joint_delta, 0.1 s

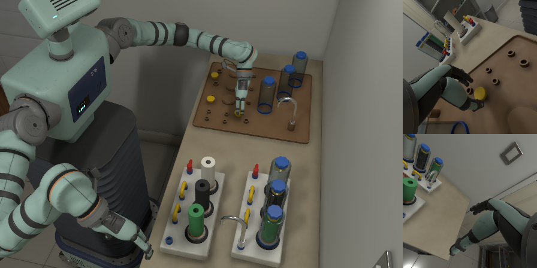R joints 39 74 10 110 114 -123 68, 471 -403 1127, 0 0 -100, 100 0 0, 81, tips 13 -10 103, 18 89 104, 3 90 105. L joints 30 61 -16 87 122 -89 -32, 486 348 869, 0 0 -100, -35 94 0, 46, tips 13 -10 105, 18 -68 106, 3 -69 105. Torso joints 242. Base. Camera 764 -700 1906, -26 62 -74, 93 38 0

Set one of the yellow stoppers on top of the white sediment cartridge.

L498497500497497502496501t500500500i500500500m500500500 B500500500
